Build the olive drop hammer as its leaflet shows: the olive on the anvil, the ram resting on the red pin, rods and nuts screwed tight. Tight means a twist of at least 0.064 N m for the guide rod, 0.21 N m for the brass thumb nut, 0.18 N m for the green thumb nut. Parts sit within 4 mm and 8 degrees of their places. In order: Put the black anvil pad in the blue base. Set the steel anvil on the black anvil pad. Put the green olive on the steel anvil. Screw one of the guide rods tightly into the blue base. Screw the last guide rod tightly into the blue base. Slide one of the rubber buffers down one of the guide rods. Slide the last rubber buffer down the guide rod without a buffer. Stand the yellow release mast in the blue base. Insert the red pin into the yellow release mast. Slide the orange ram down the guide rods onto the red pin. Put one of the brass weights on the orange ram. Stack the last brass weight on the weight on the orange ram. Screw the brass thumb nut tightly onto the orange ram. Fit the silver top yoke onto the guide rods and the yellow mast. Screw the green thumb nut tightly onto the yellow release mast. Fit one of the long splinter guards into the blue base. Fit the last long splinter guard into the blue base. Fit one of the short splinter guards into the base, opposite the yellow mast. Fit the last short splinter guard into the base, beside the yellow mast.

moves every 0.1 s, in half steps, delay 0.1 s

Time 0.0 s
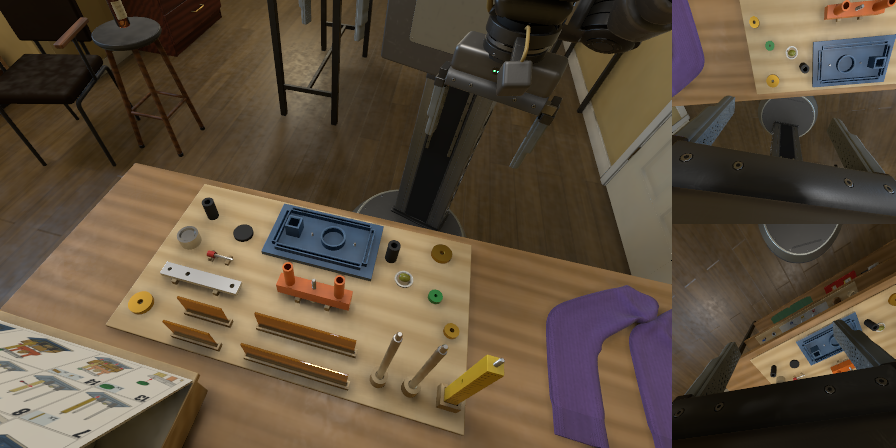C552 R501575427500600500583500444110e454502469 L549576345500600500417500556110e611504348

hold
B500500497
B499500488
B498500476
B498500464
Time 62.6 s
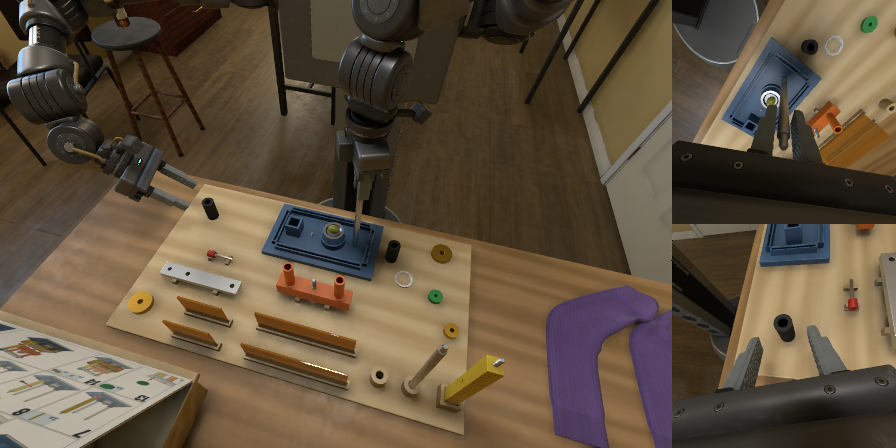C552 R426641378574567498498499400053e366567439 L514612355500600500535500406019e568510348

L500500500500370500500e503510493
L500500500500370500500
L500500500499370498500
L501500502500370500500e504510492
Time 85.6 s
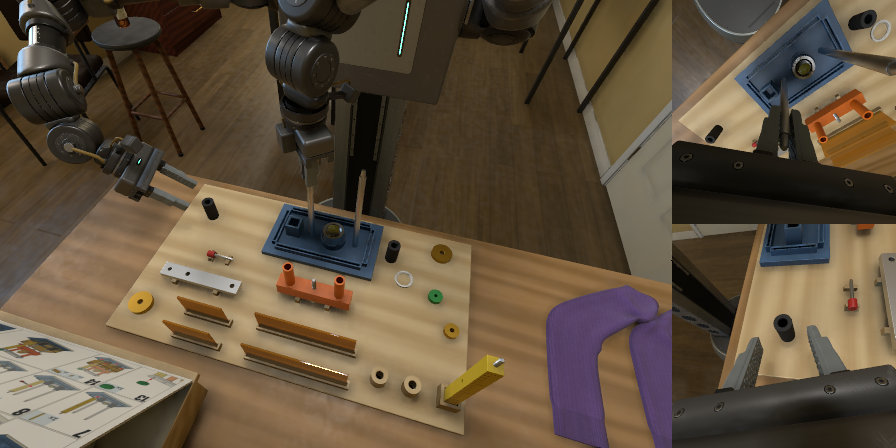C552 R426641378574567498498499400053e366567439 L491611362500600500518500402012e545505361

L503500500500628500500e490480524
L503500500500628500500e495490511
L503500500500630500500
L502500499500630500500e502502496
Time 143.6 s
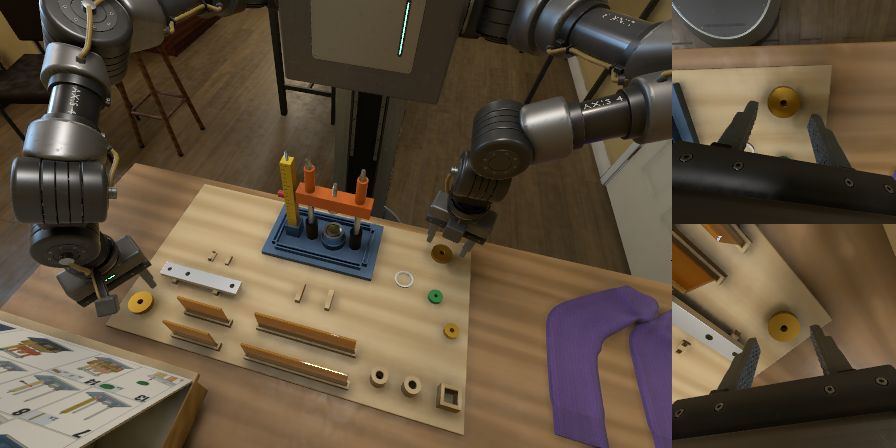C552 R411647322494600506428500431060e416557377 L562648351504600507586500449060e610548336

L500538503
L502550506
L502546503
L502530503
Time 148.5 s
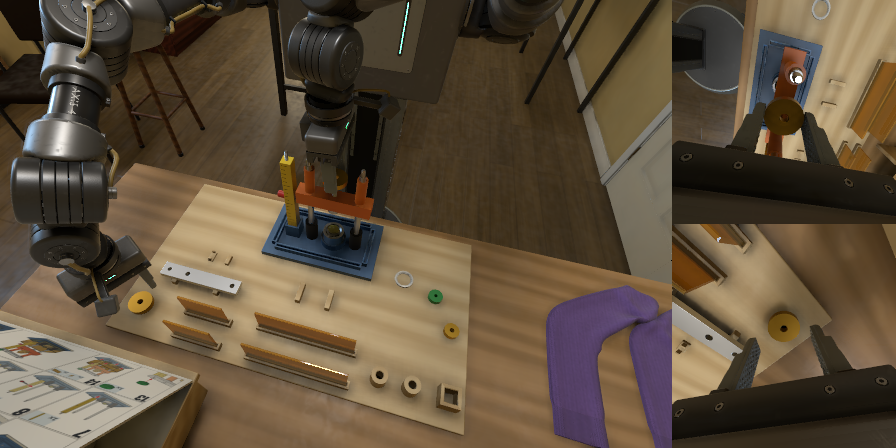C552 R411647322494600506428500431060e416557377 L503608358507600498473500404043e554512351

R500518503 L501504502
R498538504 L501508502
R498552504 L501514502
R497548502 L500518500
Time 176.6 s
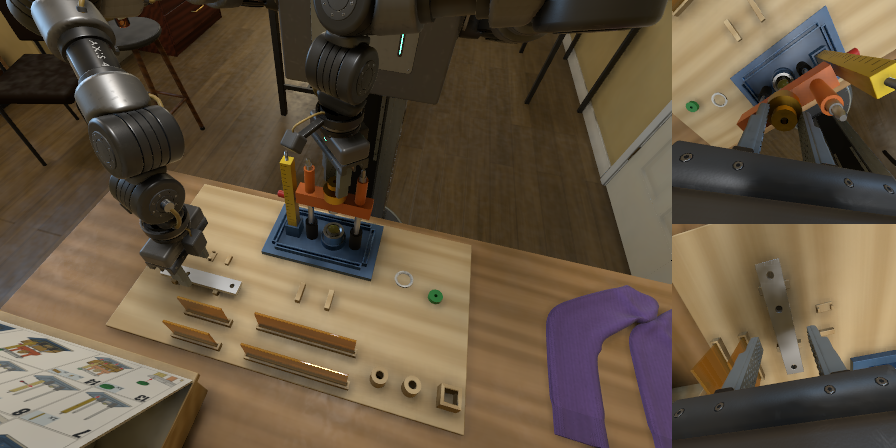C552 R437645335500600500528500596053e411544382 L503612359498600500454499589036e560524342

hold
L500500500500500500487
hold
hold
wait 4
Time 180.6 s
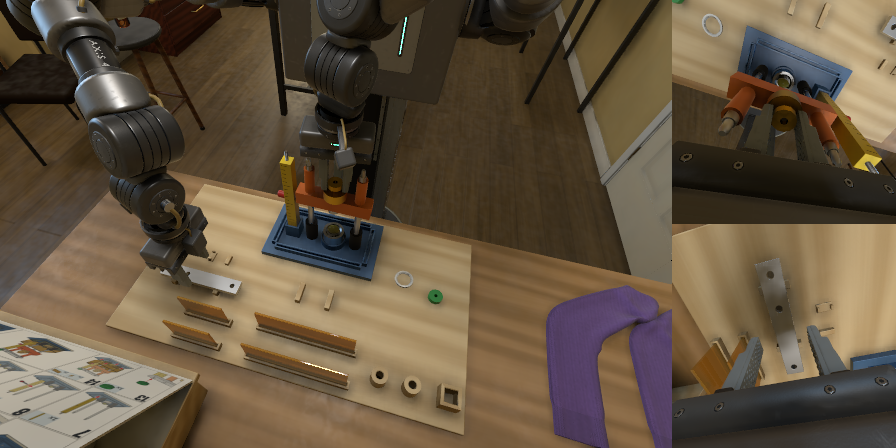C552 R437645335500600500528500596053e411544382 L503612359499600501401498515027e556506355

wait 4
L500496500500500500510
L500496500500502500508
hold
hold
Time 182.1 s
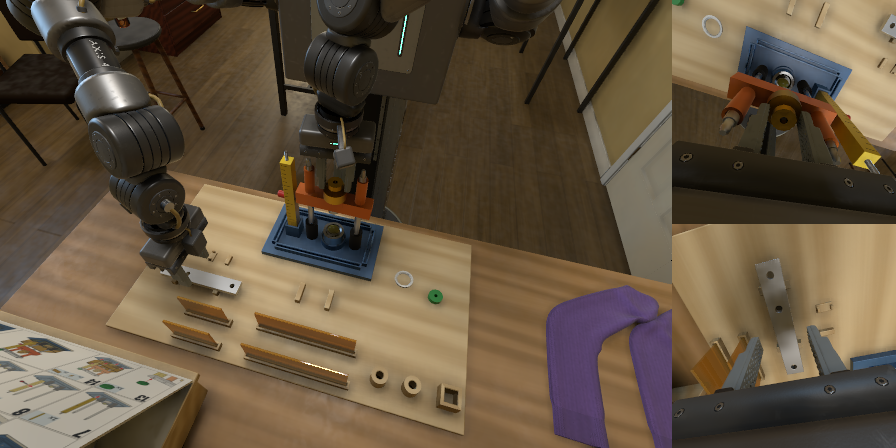C552 R437645335500600500528500596053e411544382 L503612359499600501401498516035e556505355

L500500500
hold
hold
L500500500500450500500
L500500500500400500500
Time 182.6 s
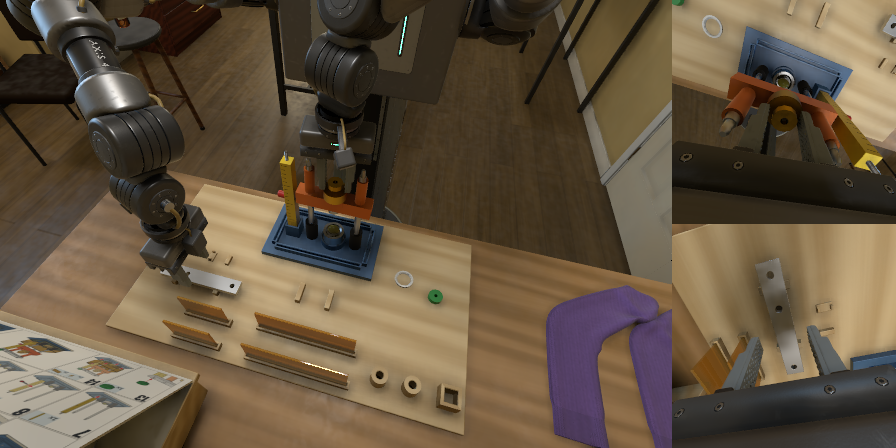C552 R437645335500600500528500596053e411544382 L503612359499600501400499506035e556505355

L501500502502372499500e508514487
L500500500503372500500
L500500500502370499500
L500500500502370499500e505514487
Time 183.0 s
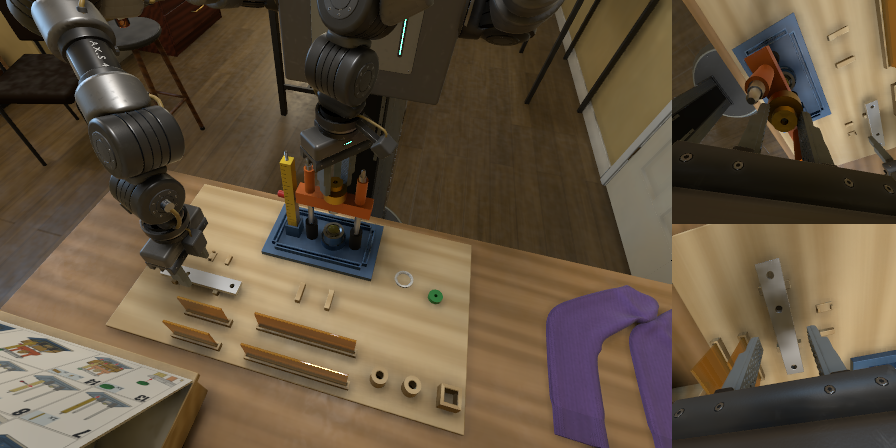C552 R437645335500600500528500596053e411544382 L503612359499600501432500426035e557509352

L500500500502372499500
L500500500500370500500
L500500500500370500500e506514488
L500500500503370500500
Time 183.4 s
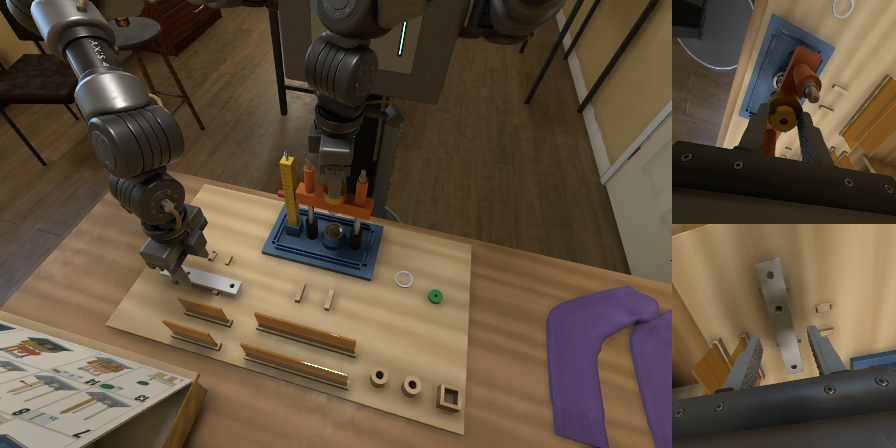C552 R437645335500600500528500596053e411544382 L503612359498600500515500401035e558512350

L501500502503372500500
L501500502502370499500e503514490
L500500500502372499500
L500500500502370499500
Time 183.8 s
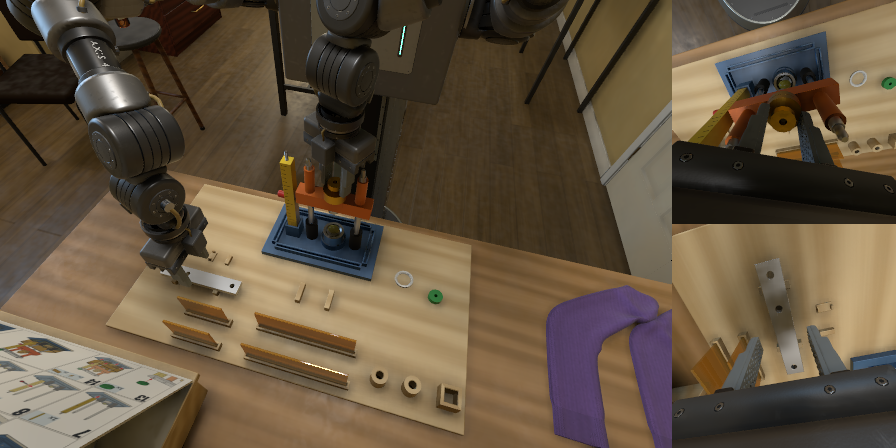C552 R437645335500600500528500596053e411544382 L503612359499600500580501440035e559514348

L498500501503370500500e503514490
L500500500502370499500
L500500500502370499500
L500500500502370499500
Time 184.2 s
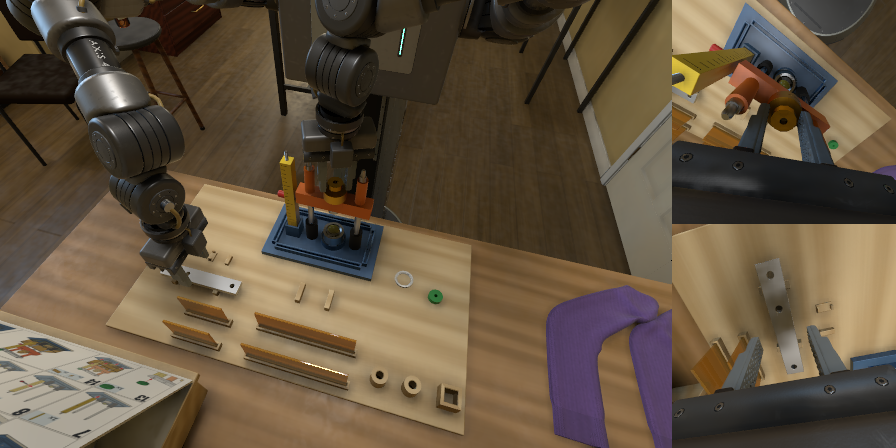C552 R437644335500600500528500596053e411544382 L503612359499600500594501535035e560518345

L500500500503370500500e503514490
L500500500503370500500
L501498502502370499500
L501500502502372499500
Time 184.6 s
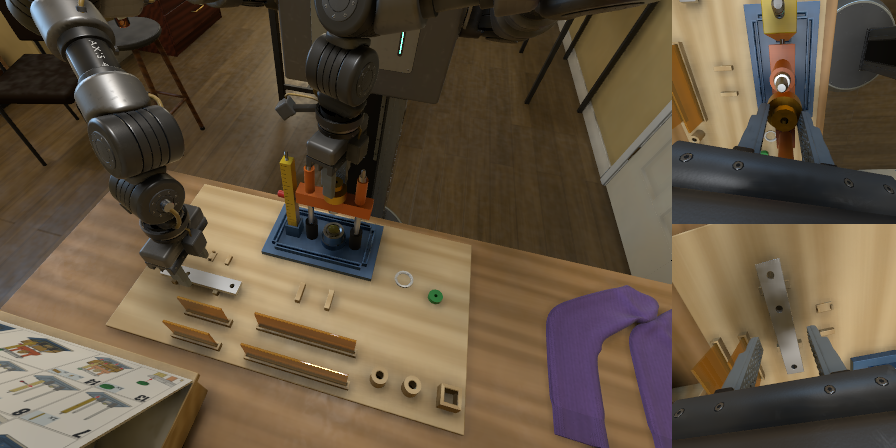C552 R437645335500600500528500596053e411543382 L503612359498600500532500595035e560521343

L500500500502372499500e501514494
L500500500503378500500
L500500500503420500500
L500500500500466500500
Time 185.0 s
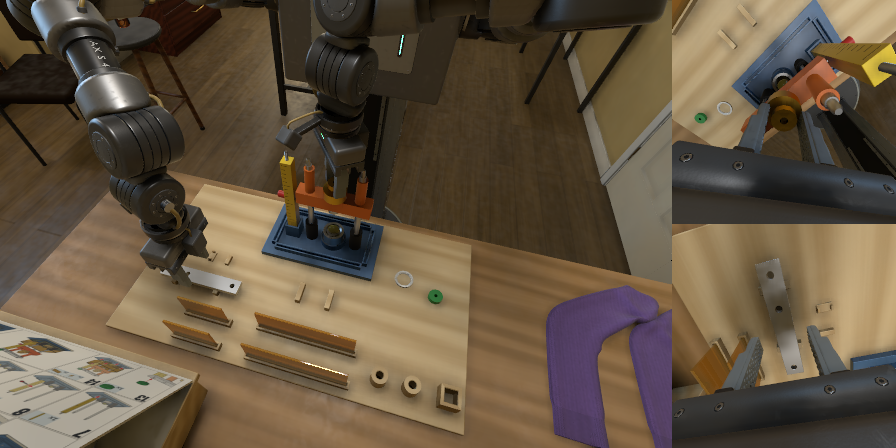C552 R437645335500600500528500596053e411544382 L503612359498600500460499592035e560524342

hold
hold
hold
L501500502500502500488
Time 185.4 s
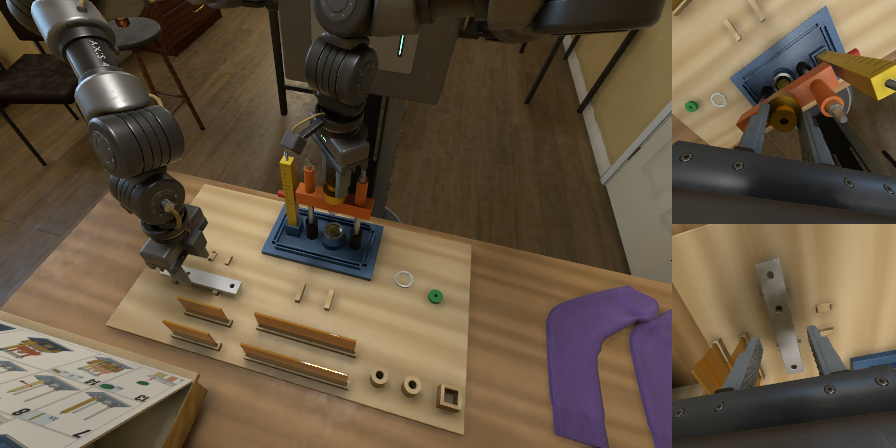C552 R437645335500600500528500596053e411544382 L503612359498600500454499589035e560524342

hold
hold
hold
L500498500
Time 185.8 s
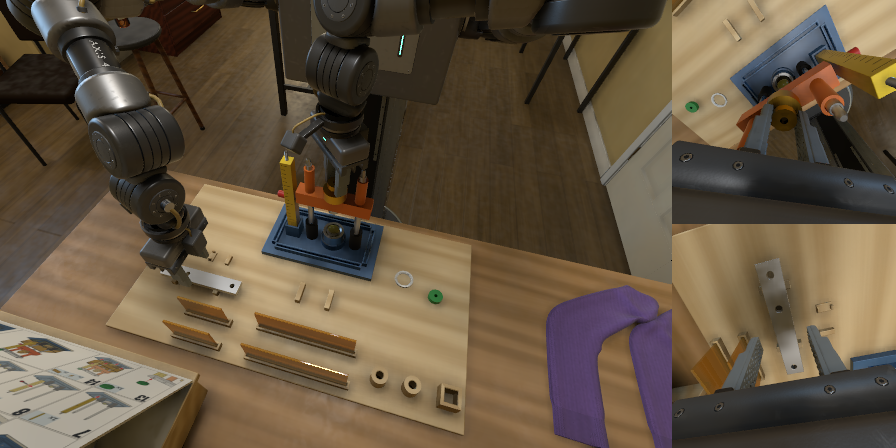C552 R437645335500600500528500596053e411544382 L503612359498600500455499589027e560524342

hold
L500498500500500500495
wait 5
L500496500
hold
hold
L500496500500548500500
L500496500500598500500e500484507
L500496500498628501500
L500496500498630501500
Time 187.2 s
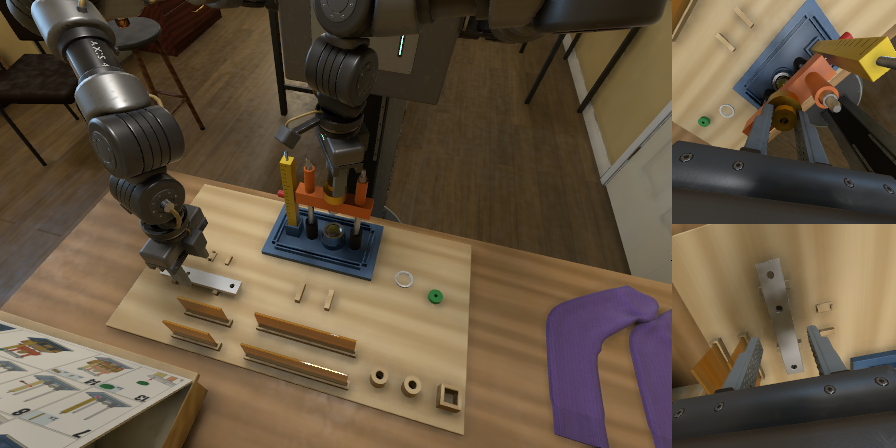C552 R437644335500600500528500596053e411544382 L503612359499600501495499600027e560523343

L500496500498630501500e498480511
L500496500498630501500
L500498500498630501500
L500498500498630501500e495482511
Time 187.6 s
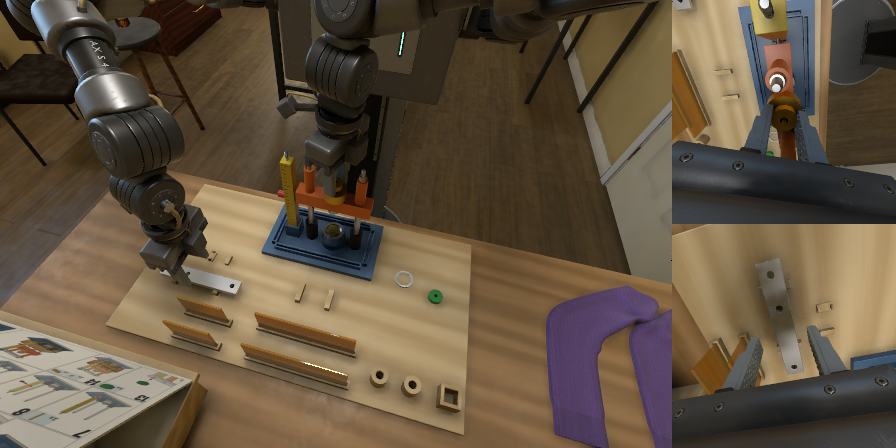C552 R437645335500600500528500596053e411544382 L503612359499600501574500567027e560520345

L500498500497630502500
L501498502497630502500
L501498502497630502500e495482513
L501498502497630500500
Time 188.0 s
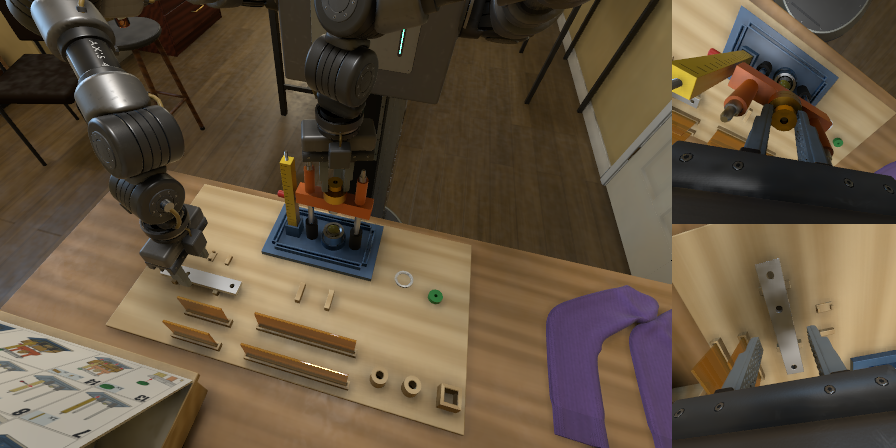C552 R437645335500600500528500596053e411544382 L503612359498600501599502484027e559516347

L501498502498628501500
L501498502498630501500
L501498502498630501500e498480514
L503498500498630501500
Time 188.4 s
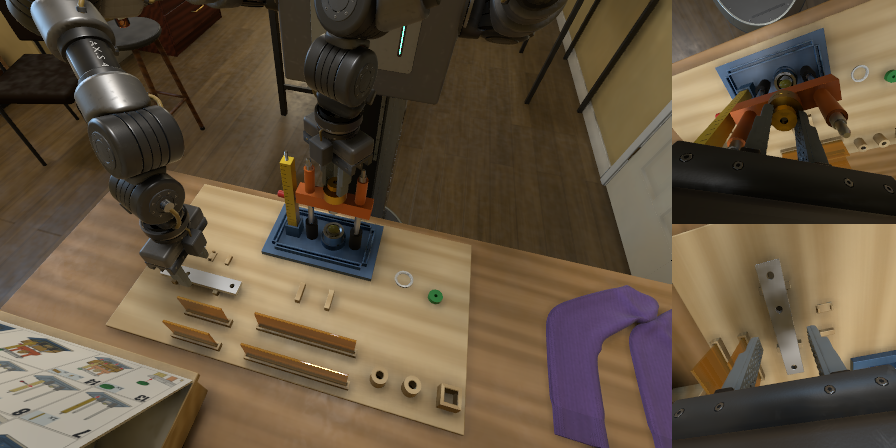C552 R437645335500600500528500596053e411544382 L503612359498600501550501413027e558513349

L503496500498628501500
L503496500498630501500
L502498499497630500500e491480516
L502498499497628500500
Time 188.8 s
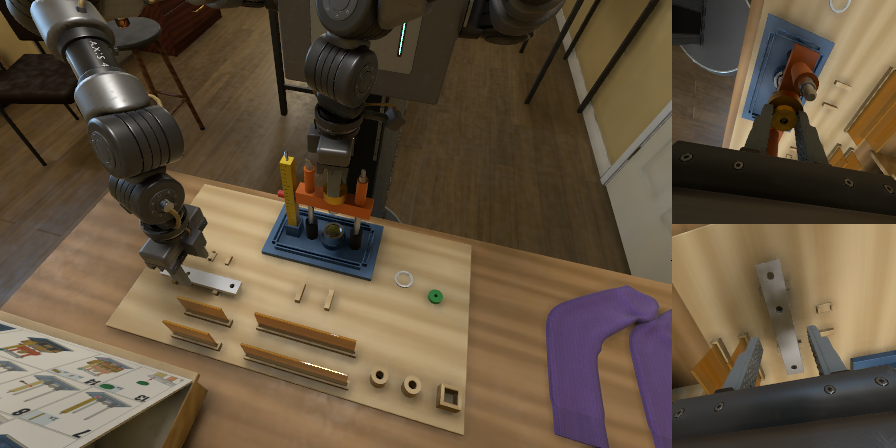C552 R437645335500600500528500596053e411544382 L503612359498600501464500407027e558510351

L502498499497630500500
L500498500498628501500e496480515
L500498500498630501500
L500498500498622501500
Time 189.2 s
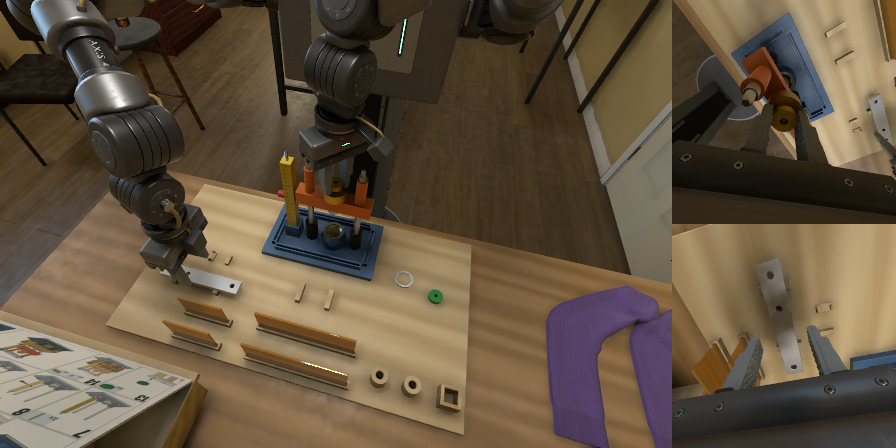C552 R437645335500600500528500596053e411543382 L503612359499600501405499469027e556506354

L500498500498580501500
hold
hold
hold
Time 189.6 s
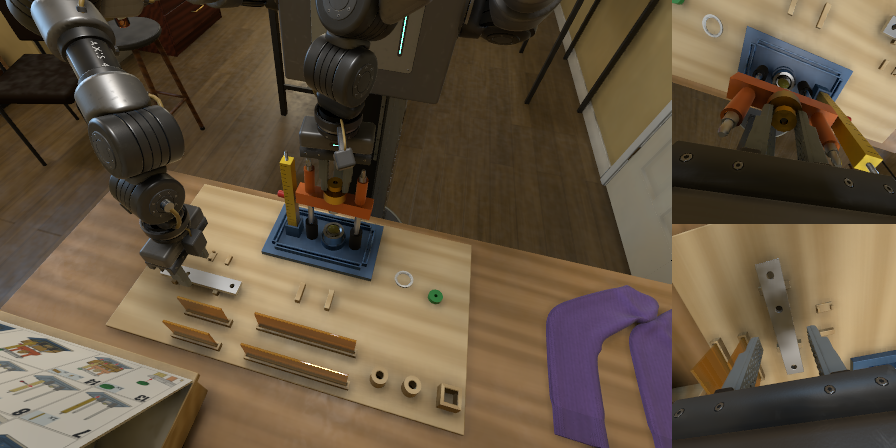C552 R437645335500600500528500596053e411544382 L503612359499600501401499515027e555505355

L500496500500500500510
L500496500500500500508
hold
hold
hold
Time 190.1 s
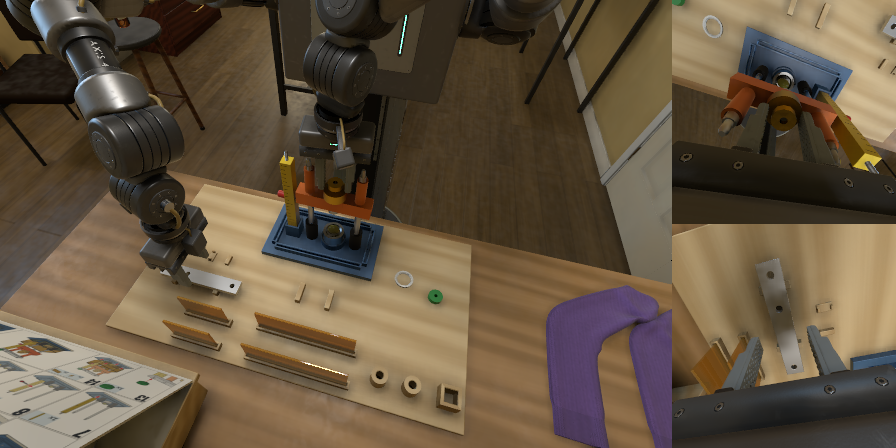C552 R437644335500600500528500596053e411543382 L503612359499600501401499515035e556505355

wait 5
L501502502
hold
hold
hold
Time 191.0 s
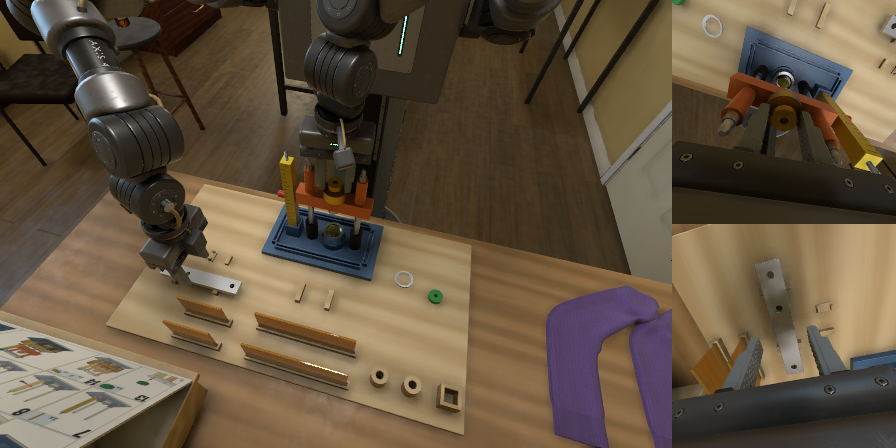C552 R437645335500600500528500596053e411544382 L503612359499600501401499515035e556505355

L500500500500452500500
L500500500500402500500e507508493
L502500499503374500500
L500500500503370500500
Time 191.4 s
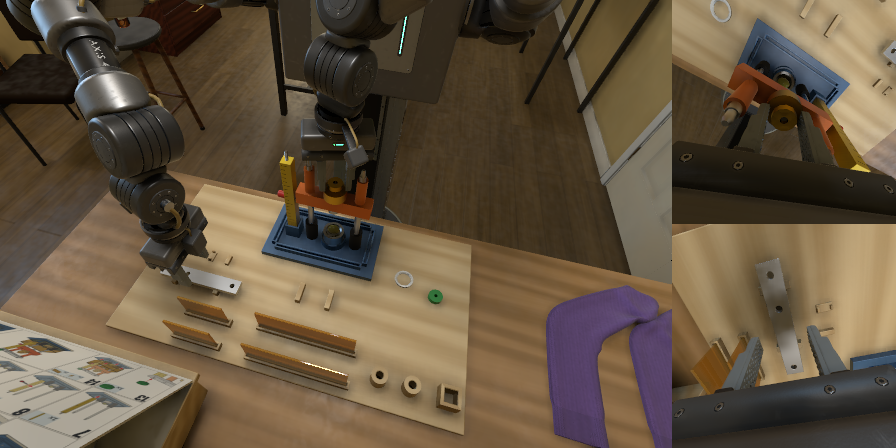C552 R437645335500600500528500596053e411544382 L503612359499600500404499474035e557507354

L500500500502372499500e505514487
L500500500502370499500
L500500500502370499500
L501500502502372499500e506514488
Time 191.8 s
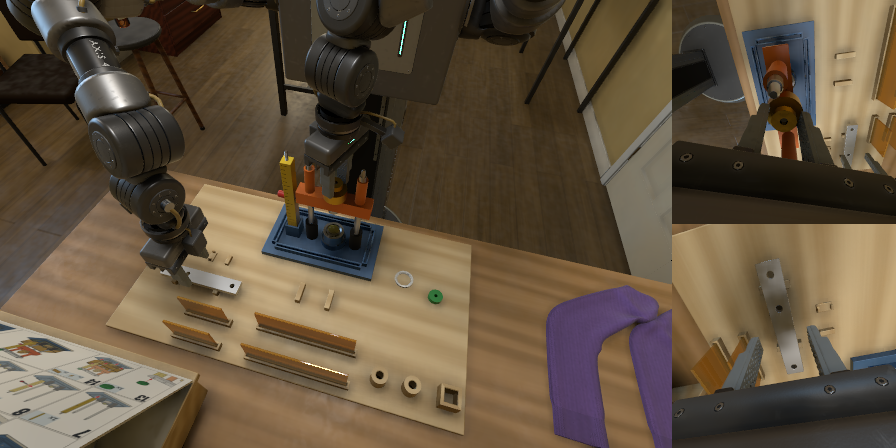C552 R437644335500600500528500596053e411544382 L503612359499600501460500409035e558511351

L500500500502370499500
L500500500502370499500
L500500500502370499500e504514488
L500500500502372499500
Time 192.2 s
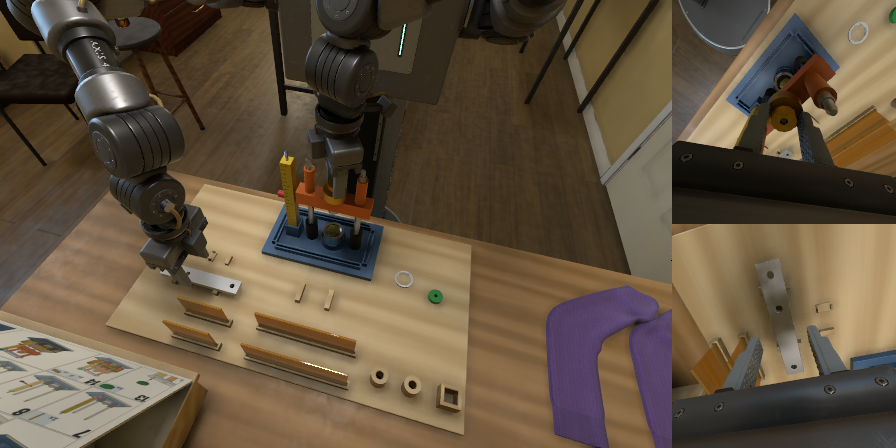C552 R437645335500600500528500596053e411544382 L503612359499600501545501411035e559514348

L501500502502370499500
L501500502502370499500e503516490
L500498500502368499500
L500500500502370499500
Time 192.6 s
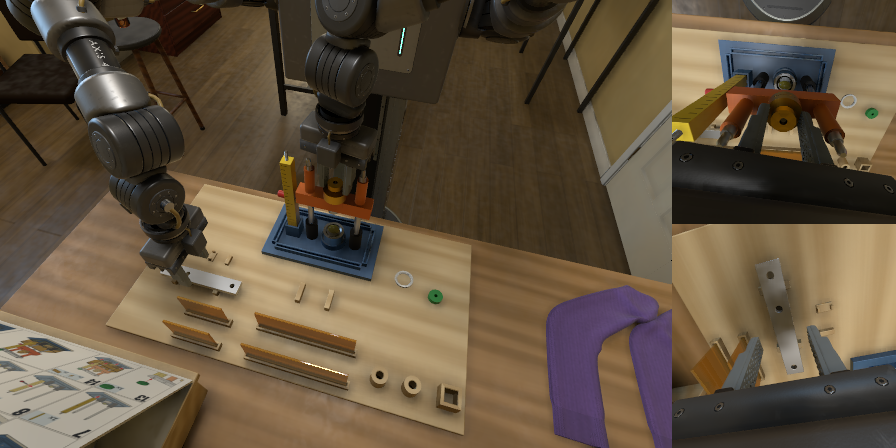C552 R437645335500600500528500596053e411544382 L503612359499600501598502479035e560517346

L498500501502370499500e501514492
L500500500502370499500
L500500500502368499500
L500500500502370499500
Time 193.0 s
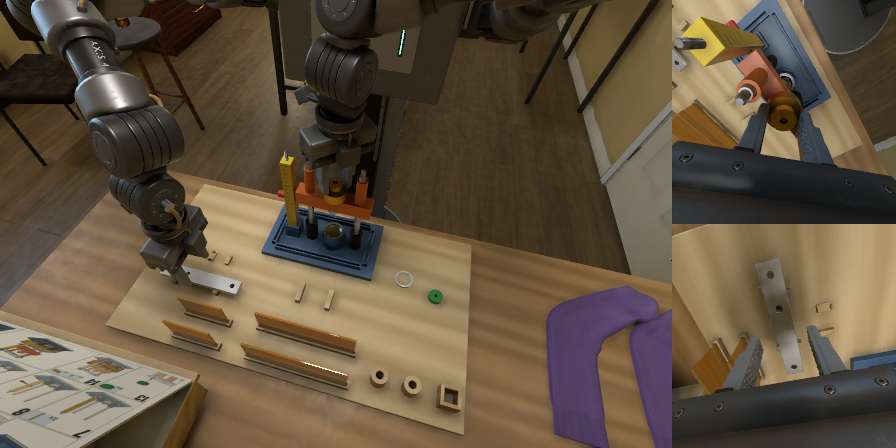C552 R437645335500600500528500596053e411544382 L503612359499600501578501563035e560520344

L500500500502372499500e501510494
L501500502502372499500
L501500502502370499500
L501500502502376499500
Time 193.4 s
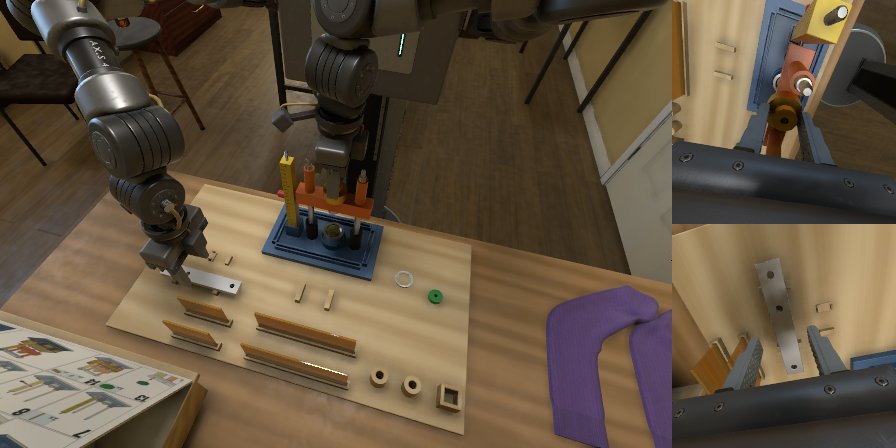C552 R437645335500600500528500596053e411544382 L503612359499600500500500600035e560523343

L502500499502418499500
L500500500500466500500
L500500500
hold
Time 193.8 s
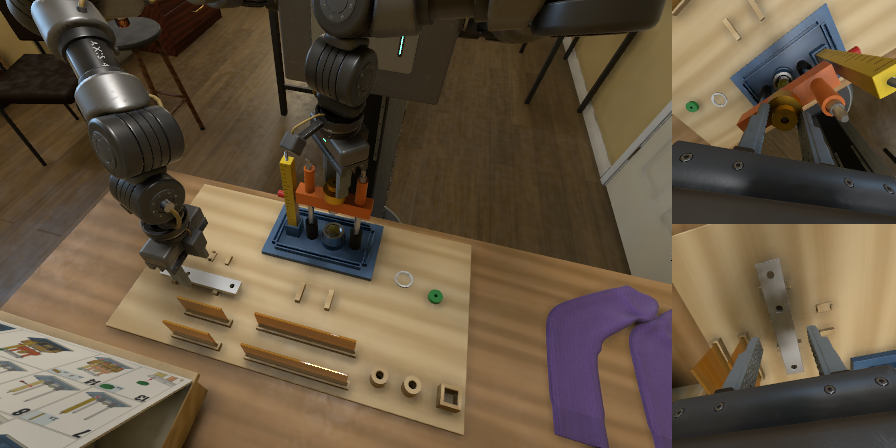C552 R437645335500600500528500596053e411544382 L503612359499600501454499589035e560525342

hold
L500500500500500500485
hold
hold
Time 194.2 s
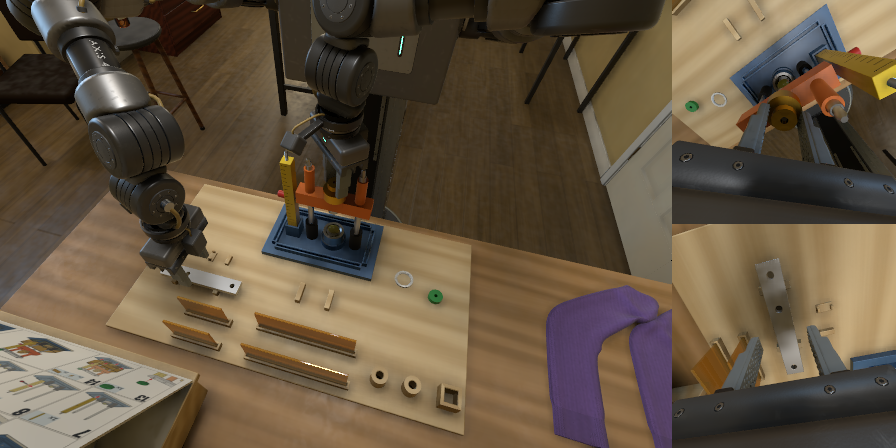C552 R437645335500600500528500596053e411544382 L503612359499600500454499589035e560525342

hold
hold
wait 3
R502522499500500500491e496524498 L500500500500550500500e501488504
R503544500e495546493 L500500500498600501500
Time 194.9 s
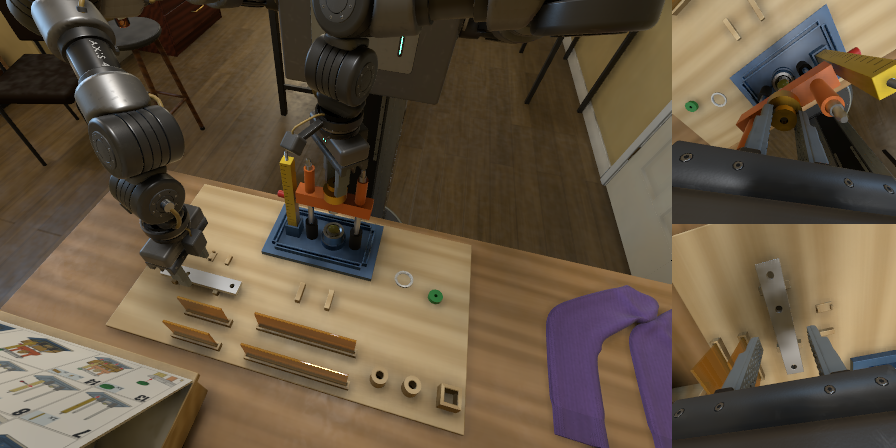C552 R437645335500600500528500596053e411545381 L503612359499600500463499593027e560524342

R503558500e497552492 L500500500498628501500
R502552499 L500500500498630501500
R502534499 L500500500498630501500
R500514500 L500500500498630501500e499484508
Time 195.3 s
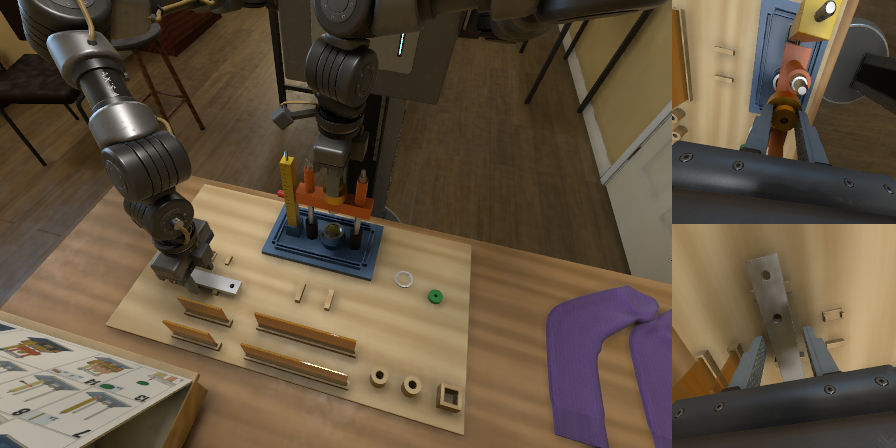C552 R437656335500600500528500596044e411553380 L503612359498600500548500588027e560521344

L500500500498630501500
L501498502498630501500
L501498502498630501500e498482511
L501498502498630501500
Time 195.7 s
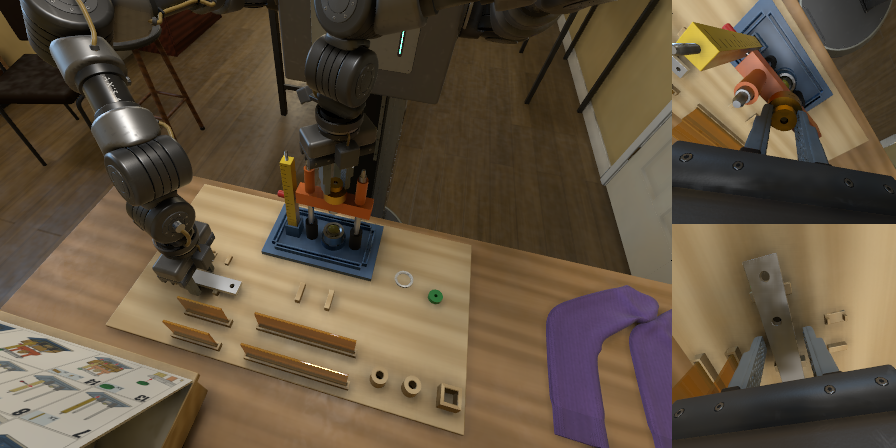C552 R437656335500600500528500596044e411554380 L503612359498600501598501518027e560518345

L501498502498630501500
L501498502497630502500e496482512
L501498502497630502500
L501498502498630501500
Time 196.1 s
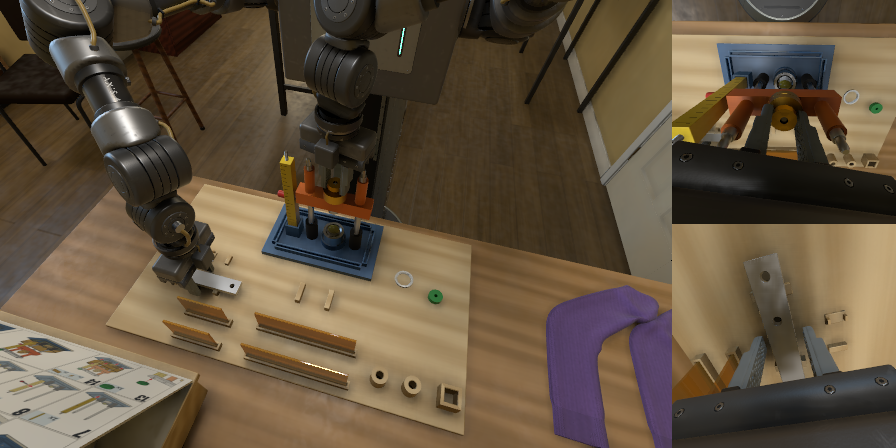C552 R437656335500600500528500596044e411554380 L503613359498600500575501434027e559514348

L501498502498630501500
L501498502498628501500e496482512
L503498500498630501500
L503498500498630501500
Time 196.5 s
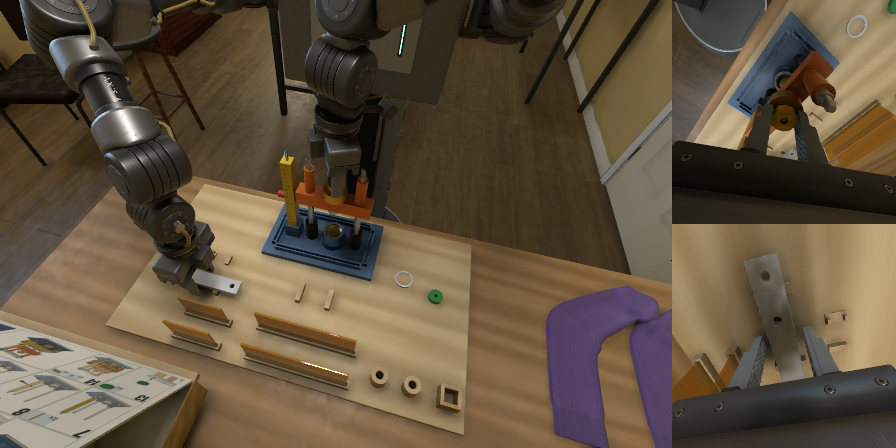C552 R437656335500600500528500596044e411554380 L503613359498600500497500400027e558511350

L503498500498630501500e496482515
L503498500498630501500
L500498500498632501500
L500498500497632500504
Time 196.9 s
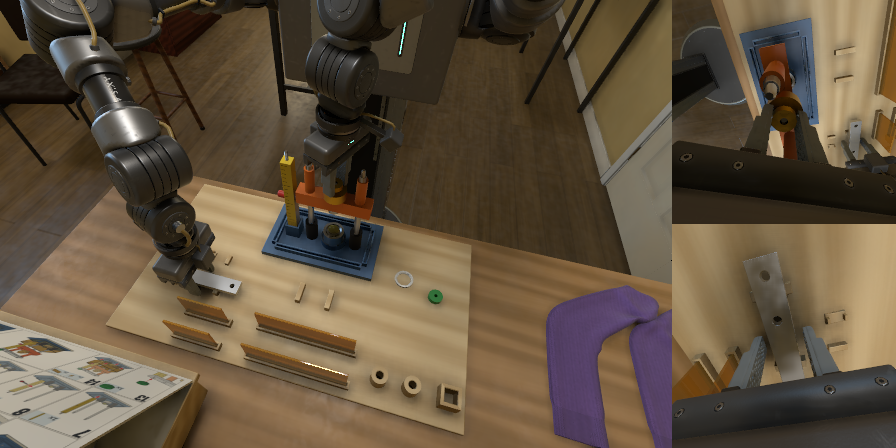C552 R437656335500600500528500596044e411554380 L503613359498600501428499431027e557509352

L501498502497632500500e491480519
L501498502498624501500
L501500502498582501500
L501500502500536500500
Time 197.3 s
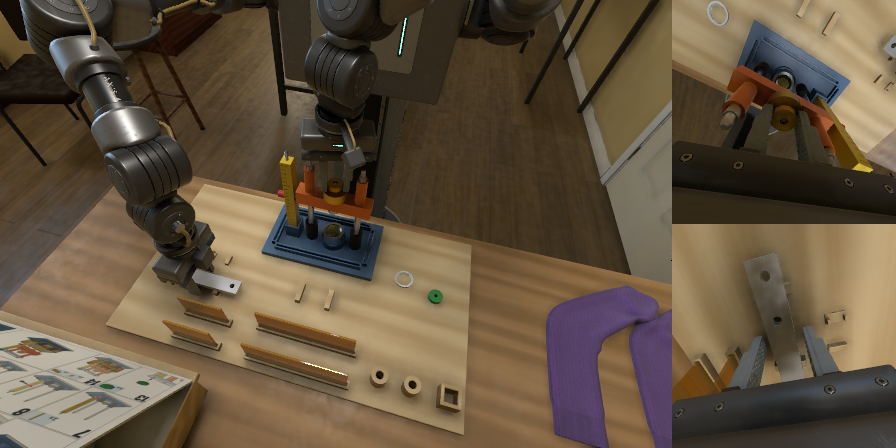C552 R437656335500600500528500596044e411554380 L503612359498600501401498511028e556506355

L501500502500510500500
hold
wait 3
R500500500500500500476 L500500500500500500510
hold
